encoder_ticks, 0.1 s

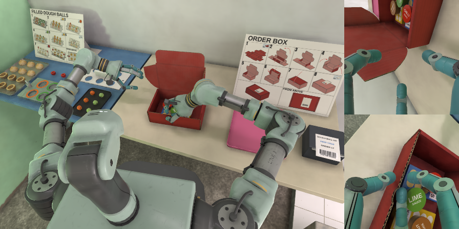R joints 82 30 -82 103 108 -64 92, 509 34 873, 10 65 -75, 99 -9 5, 21, tips 0 -19 146, 16 9 147, -16 9 147. L joints 78 38 -61 50 157 -99 -14, 647 209 943, 11 -86 -50, -55 37 -75, 70, tips 0 43 146, 37 -21 147, -37 -21 147. Torso joints 250. Base. Camera -82 -161 1593, 62 19 -76, 20 -98 -8
2976,2393,1117,3225,3279,1320,3094,21,0,-19,146,16,9,147,-16,9,147,2938,2481,1352,2619,3832,922,1893,70,0,43,146,37,-21,147,-37,-21,147,250,0,0,2048

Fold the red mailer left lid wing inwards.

2965,2394,1114,3227,3264,1327,3092,14,0,-15,146,12,7,147,-12,7,147,2938,2481,1352,2619,3831,922,1893,70,0,43,146,36,-21,147,-37,-21,147,250,0,0,2048
